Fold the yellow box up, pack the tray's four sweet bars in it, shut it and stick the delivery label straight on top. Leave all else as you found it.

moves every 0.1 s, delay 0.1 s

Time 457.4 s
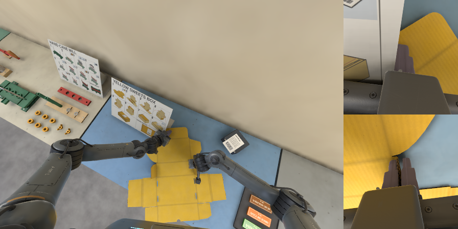C569 R536734255495600502600504509008e604638217 L499728305546571553578495438000e407630259

hold
hold
hold
hold
hold
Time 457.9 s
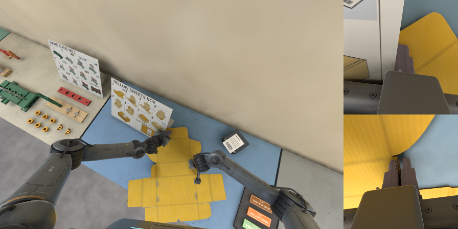C569 R536734255495600502600504509008e603638217 L498728305546571553578495438000e407630259

hold
hold
hold
hold
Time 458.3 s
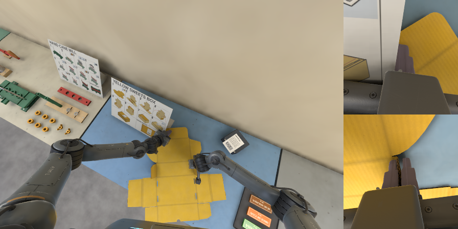C569 R536734255495600502600505509008e604638217 L499728305546571553578495438000e407630259

hold
hold
hold
hold
hold
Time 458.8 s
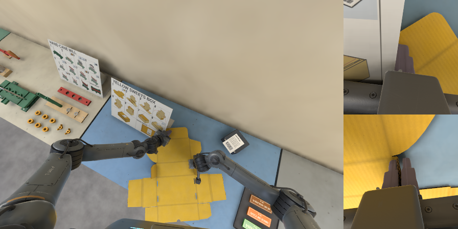C569 R536734255495600502600505509008e604638217 L498728305546571553578495438000e407630259

hold
R516505488
hold
hold
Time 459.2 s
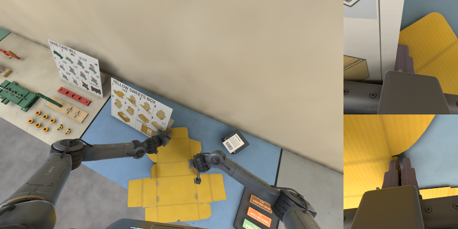C569 R536734255495600502600505509008e604638217 L499728305546571553578495438000e407630259

hold
hold
hold
hold
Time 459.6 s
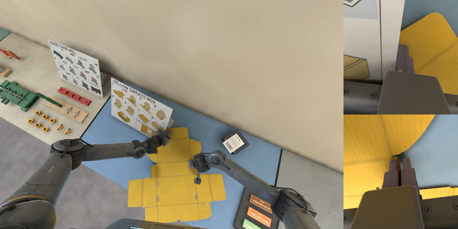C569 R537734255495600502600505509008e604638217 L498728305546571553578495438000e407630259

hold
hold
hold
hold
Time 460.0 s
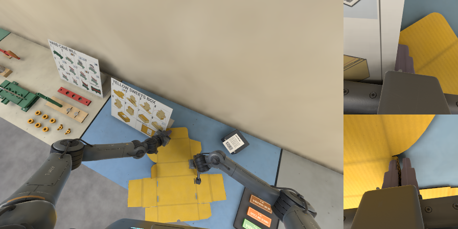C569 R537734255495600502600505509008e604638217 L499728305546571553578495438000e407630259

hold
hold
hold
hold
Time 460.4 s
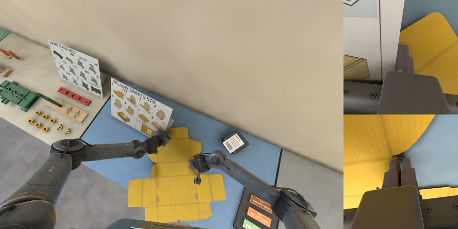C569 R537734255495600502600504509008e604638217 L499728305546571553578495438000e407630259

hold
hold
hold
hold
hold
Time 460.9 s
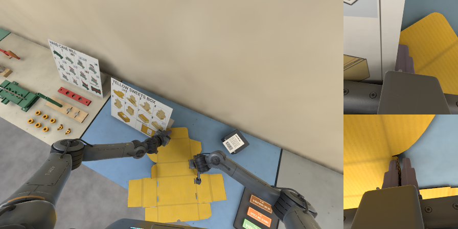C569 R537734255495600502600505509008e604638217 L499728305546571553578495438000e407630259

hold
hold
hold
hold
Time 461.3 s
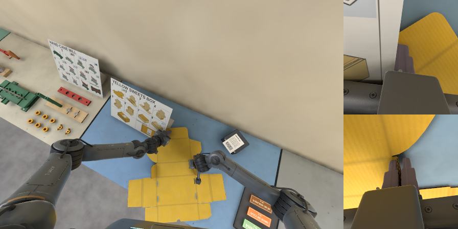C569 R537734255495600502600505509008e604638217 L498728305546571553578495438000e407630259

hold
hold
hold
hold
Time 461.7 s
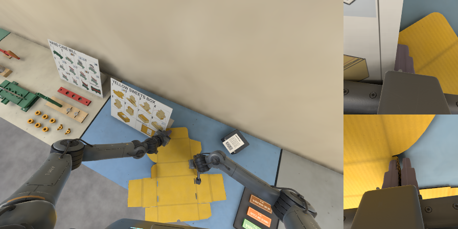C569 R537734255495600502600505509008e604638217 L499728305546571553578495438000e407630259

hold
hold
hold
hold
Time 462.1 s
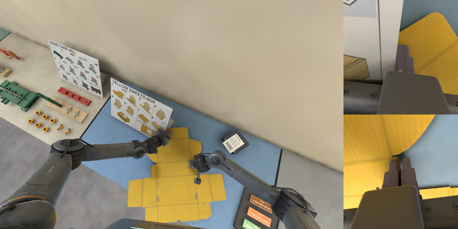C569 R537734255495600502600505509008e604638217 L498728306546571553578495438000e407630259

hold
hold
R516505488
hold
hold
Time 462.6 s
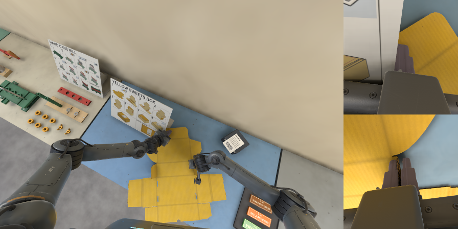C569 R537734255495600502600504509008e604638217 L498728305546571553578495438000e407630259

R516506489
hold
R516505488499501494500
L485505511
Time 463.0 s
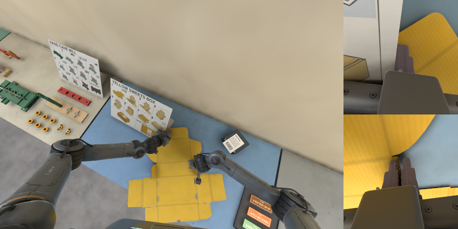C569 R537734255495600502600505509008e604638217 L499728305546571553578495438000e407630259

hold
hold
hold
hold
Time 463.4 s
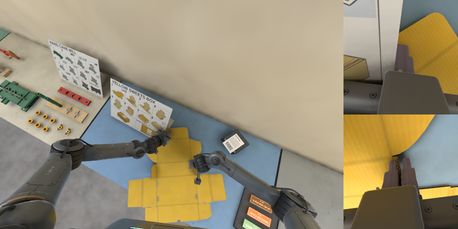C569 R537734255496600502600504508008e604638217 L499728305546571553578495438000e407630259

hold
hold
hold
hold
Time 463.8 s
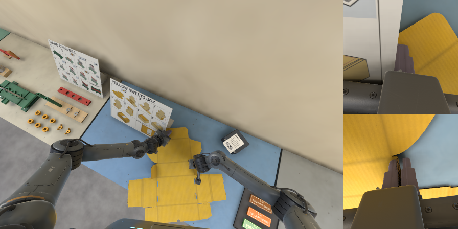C569 R537734255496600502600504508008e604638217 L498728305546571553578495438000e407630259

hold
hold
hold
hold
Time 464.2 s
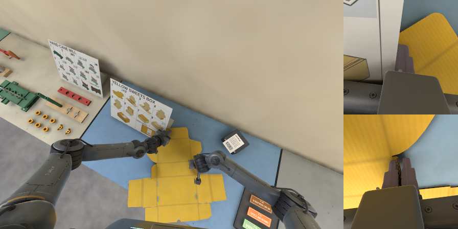C569 R537734255496600502600504508008e604638217 L498728306546571553578495438000e407630259

R516505489
hold
hold
R516505488499501495500
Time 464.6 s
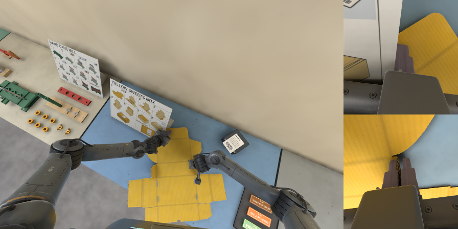C569 R537734255496600502600504508008e604638217 L498728305547571553578495438000e406630259

hold
hold
hold
hold
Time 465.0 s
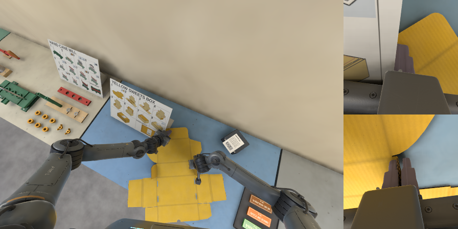C569 R537734255495600502600504508008e604638217 L499728305546571553578495438000e407630259

R516505489
hold
hold
hold
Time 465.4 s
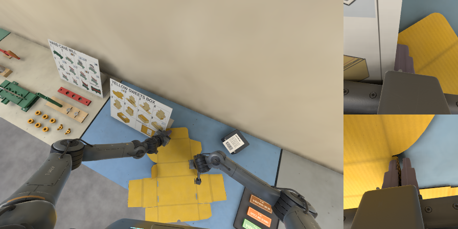C569 R537734255495600502600504508009e604638217 L499728305547571553578495438000e407630259

hold
hold
hold
hold
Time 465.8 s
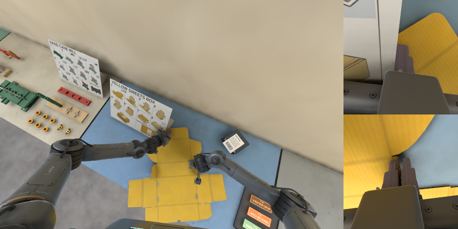C569 R537734255496600502600504508009e604638217 L498728305546571553578495438000e407630259

hold
hold
hold
R516505488
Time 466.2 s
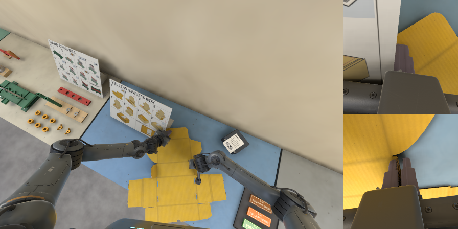C569 R537734255496600502600504508009e604638217 L498728305546571553578495438000e407630259

hold
hold
hold
hold
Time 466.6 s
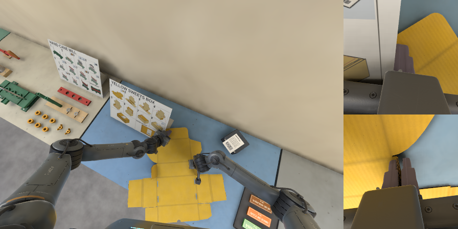C569 R537734255496600502600504508009e604638217 L498728305546571553578495438000e406630259

hold
L485506511
hold
hold
